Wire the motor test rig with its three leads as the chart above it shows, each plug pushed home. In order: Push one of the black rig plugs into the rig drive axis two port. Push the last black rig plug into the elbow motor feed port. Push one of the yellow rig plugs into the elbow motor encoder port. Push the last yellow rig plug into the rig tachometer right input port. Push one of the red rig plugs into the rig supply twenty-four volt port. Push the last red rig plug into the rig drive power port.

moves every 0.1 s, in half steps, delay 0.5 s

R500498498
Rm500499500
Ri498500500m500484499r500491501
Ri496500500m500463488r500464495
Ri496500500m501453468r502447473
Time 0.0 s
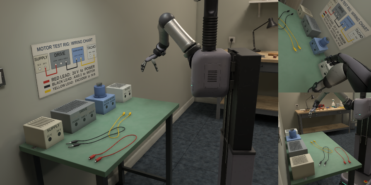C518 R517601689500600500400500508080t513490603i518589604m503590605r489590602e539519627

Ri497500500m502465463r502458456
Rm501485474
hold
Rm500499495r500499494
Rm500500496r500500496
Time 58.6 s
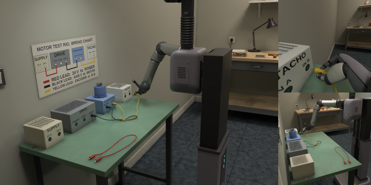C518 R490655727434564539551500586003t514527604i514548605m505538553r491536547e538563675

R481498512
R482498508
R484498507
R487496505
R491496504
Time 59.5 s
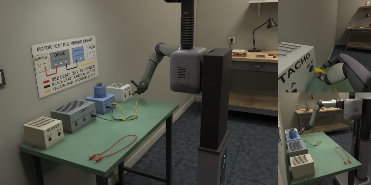C518 R486656729435565539551500586003t514527604i514548605m505538553r491536547e536565674

R496498499t503521492i503479490m500499501r500500501
R492498500t504525489i505475487
R487498501t504526488i506474486
R483498502i505474486m500500499r500500499
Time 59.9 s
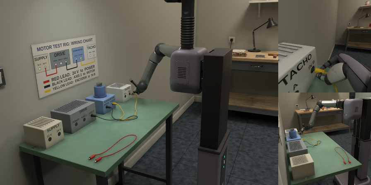C518 R485655730435565539551500586003t513527604i514548605m505538553r491536547e536565674

R481498502
R481500502t503525489
R479498503500498500500
R474498505
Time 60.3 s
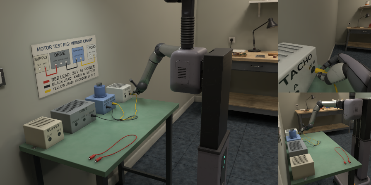C518 R485655730435565539551499586002t514528604i513548605m505537553r491536548e535566674

R472498504
hold
hold
hold
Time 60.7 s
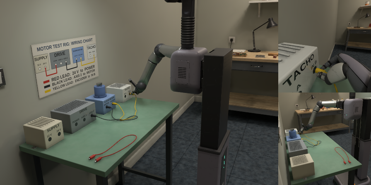C518 R484655730435565539551499586001t513529604i513548605m505537552r491536547e534566673

R482498500
R484498498
R490498498
R498498498t505517493i504480491
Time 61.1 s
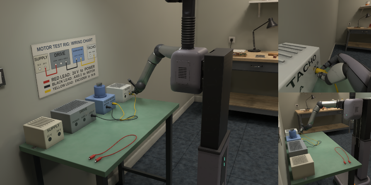C518 R482655731435565539551499586001t512529603i513549605m505537552r491536547e534567673

Rt501505498i501494498
Rt499499500i500501500
Rt499498500i500502500
Rt500497500i500502500
Rt501495500i500504499m500500501
Rt501494500i500506499m500500502r500499504
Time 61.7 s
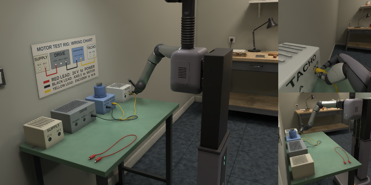C518 R483655731435565539551499586001t512529603i513549605m505537552r491536547e534567673

Rt501495501m500499506
Rm500500505r500499504
Rm500500505r500499504
R503494497m500500505r500499504
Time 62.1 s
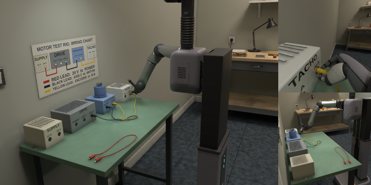C518 R482655731435565539551500586007t512526603i513553606m505537553r491536547e534566673

R510480494m500500502r500499504
R519464490m500500502
R533452481
R545450473
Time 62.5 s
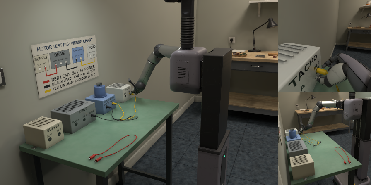C518 R482655731435565539551500586014t512521604i513559605m505537558r491535552e534566673

R552454469m500500501
R549462472
R533474481
hold
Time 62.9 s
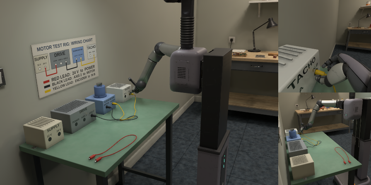C518 R485651730435565539551500586014t512521604i513559605m505537562r491534555e537561674

hold
hold
hold
B500502500
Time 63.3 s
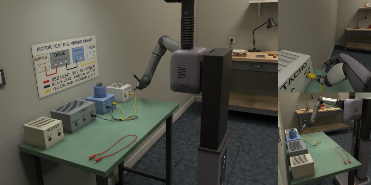C518 R493644725435565539551500586014t512521604i513559605m505537562r491534555e543552676

R501498496 B499508500
B498517500
R499496494500500500500 B497526500
B496534501
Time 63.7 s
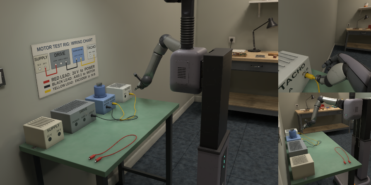C518 R493644725435565539551500586014t512521604i513559605m505537562r491534555e543552676

B495542501
B494549501
B494554500
B493559501
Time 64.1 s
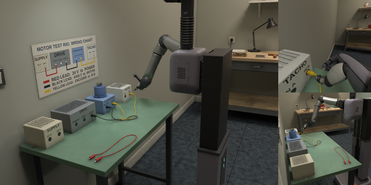C518 R491644720435565538551500586014t512521604i513559605m505537562r491534555e541552670

B492564501
B492568501
B492571501
B492572501
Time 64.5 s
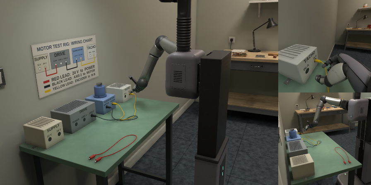C518 R483644701435565538550500586014t512521604i513559605m505537562r491534555e533552652

B491573501
R500498498 B491572501
B492570501
B492567501
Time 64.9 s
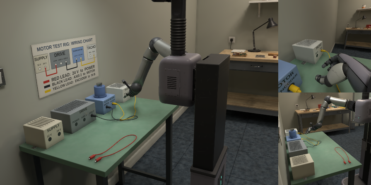C518 R472644674435565538550500587014t512521604i513559605m505537562r491534555e522552625

B493563501
B493559500
B494553500
B494547501
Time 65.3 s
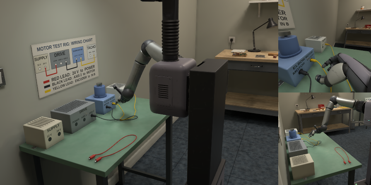C518 R460644645434565538550500587014t512521604i513559605m505537562r491534555e511552597

B495539501
B496532500
B498524500
B498515500
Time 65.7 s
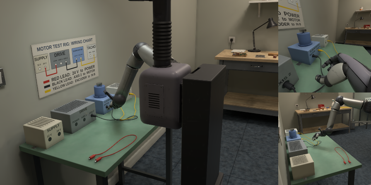C518 R451644622434565538550500587014t512521604i513559605m505537562r491534555e502552573

B499507500
hold
hold
hold
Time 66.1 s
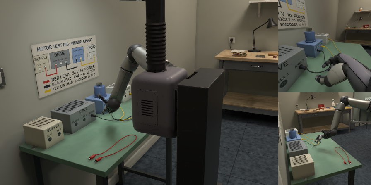C518 R446644608434565538550500587014t512521604i513559605m505537562r491534555e496552560

hold
hold
R505498477500488500500
R511498451500472500500
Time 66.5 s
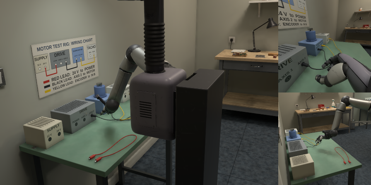C518 R445644607434565538550500587014t512521604i513559605m505537562r491534555e496552558

R518498420500454500500
R521498396502440500500
R523500380500432502500
R524504374500430502500
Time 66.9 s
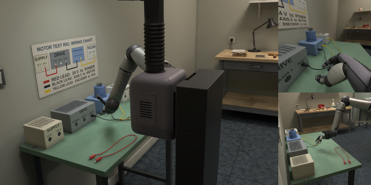C518 R445644606434565537548500588014t512521604i513559605m505537562r491534555e496552558

R522508374500428502500
R522510374500428502500
R520516373500426500500
R520520373498426500500
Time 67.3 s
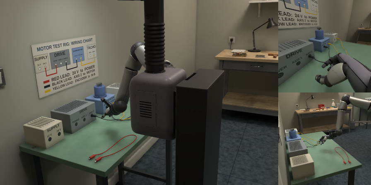C518 R448644590426565515519499598014t512521604i513559605m505537562r491534555e503549561

R519524375498426500500
R519528375498428500500
R517532377500428500500
R516534381500432500500
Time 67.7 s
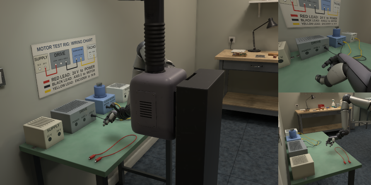C518 R452646568426565483477499597014t512521604i513559605m505537562r491534555e509549563

R512530398500442500500
R509522422500456500500
R506512454500472500500
R503506478
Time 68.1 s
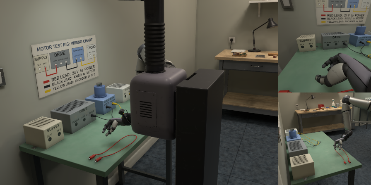C518 R455650545439565454439500579014t512521604i513559605m505537562r491534555e508553563

hold
hold
hold
hold
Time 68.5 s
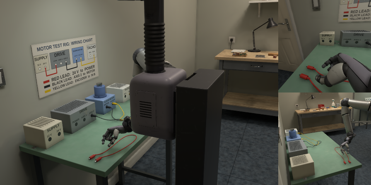C518 R458654531455565439419500559014t512521604i513559605m505537562r491534555e502557562

hold
hold
R498500500
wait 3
R488506481500502500500
R475514464
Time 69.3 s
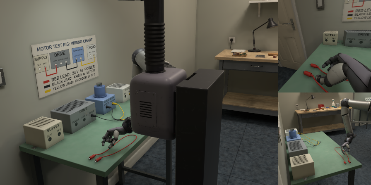C518 R458655530456565437418500557014t512521604i513559605m505537562r491534555e502557562

R465524447
R461528444500502500500
R469530454
R478530469
R488532481
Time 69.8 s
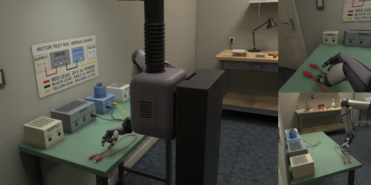C518 R457655529456564438418500558014t512521604i513559605m505537562r491534555e500559562

R492530488
R496520491
hold
hold
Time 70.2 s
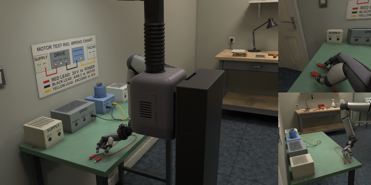C518 R451660520455564438419500558014t512521604i513559605m505537562r491534555e494566560

R500500498t500504500i500498500
Ri500497500
Rt500504500
Rt500504500i500497500
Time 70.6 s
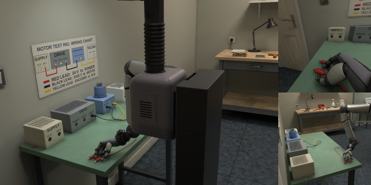C518 R450665519455564438419500558014t512521604i513559605m505537562r491534555e492570559

Rt499504500i499497500
Rt499504500i500497500
Rt499504500i500497500
Rt499504500i500496500
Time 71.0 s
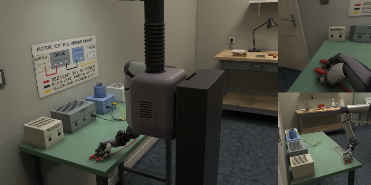C518 R450665518455564438419500558010t513524604i513556605m505537562r491534555e492570559

Rt499505500
Rt499502499i500499500
Rt500506497i501495498m500500499r500500499
Rt500510496i502491497m500500497r500500497
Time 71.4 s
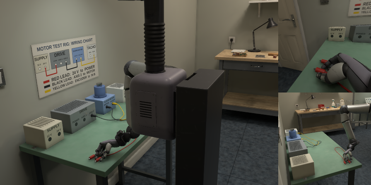C518 R450665518455564438419500558004t513528605i513553605m505537562r491534555e492570559

Rt500507498i501494498
Rt499505499i500496499m500500497
Rm500500497r500500498
Rt500505499
Rm500500498r500501498
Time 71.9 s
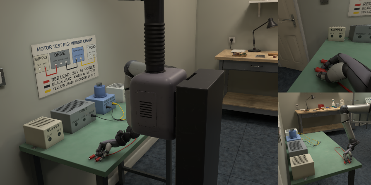C518 R450665518455564438419500559002t513529604i513552605m505537562r491534555e492570559

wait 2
R498482500
R498464502500502500500
R490452510500512500500
R477452520500526500500
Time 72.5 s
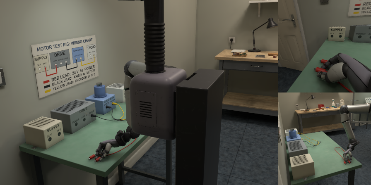C518 R450665518455564438419500558002t513530604i513552605m506537557r491535550e492570559

R462458535500542500500
R449466546500556500500
R441472554500564500500
R438474556502566500500
